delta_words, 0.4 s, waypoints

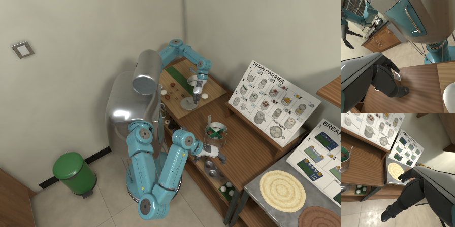R 94 896 486, 0 100 0, 100 0 -4, 96, tips 15 -12 123, 21 106 124, 4 106 125. L 85 1011 983, 2 100 -2, 34 1 94, 31, tips 15 -15 124, 15 -79 125, 6 -44 75. Base. Camera 1947, -6 75 65, 100 9 0

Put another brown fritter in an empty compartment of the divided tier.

R right 0 tipaway 0t500500500i500500500 L left 67 down 35 away 131 tipaway 1 ccw 5 tipleft 1 close 1t500500500i500500500m500500499 B500500500
